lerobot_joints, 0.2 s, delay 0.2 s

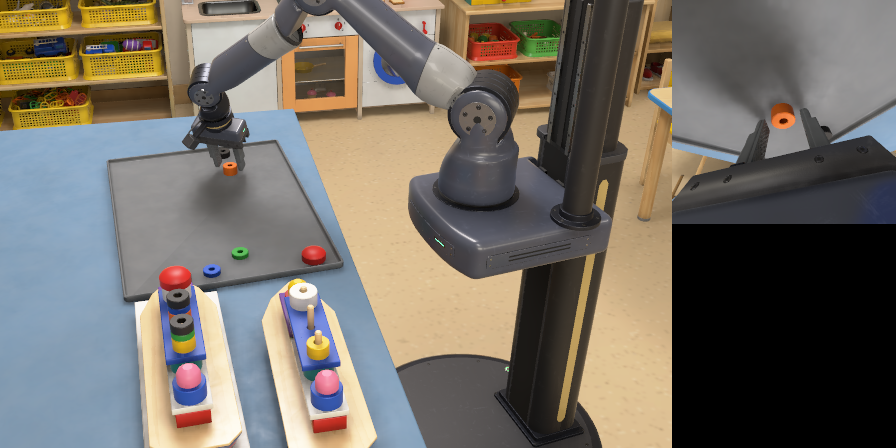R joints 39 62 65 -25 55 -76, 445 -416 32, -21 -27 -94, 78 -62 0, 46. Torso joints 517. Base. Camera 794 1232 865, -29 -81 -51, -94 34 0
{"j1.pos": 39.5, "j2.pos": 62.3, "j3.pos": 64.6, "j4.pos": -24.7, "j5.pos": 55.2, "j6.pos": -76.4, "grip.pos": 41, "t1.pos": 517.4, "forward.pos": 0.0, "left.pos": 0.0, "turn_left.pos": 0.0}

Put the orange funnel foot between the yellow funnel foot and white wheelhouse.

{"j1.pos": 39.5, "j2.pos": 63.1, "j3.pos": 64.6, "j4.pos": -25.0, "j5.pos": 54.4, "j6.pos": -76.0, "grip.pos": 41, "t1.pos": 517.4, "forward.pos": -0.1, "left.pos": 0.1, "turn_left.pos": 0.0}
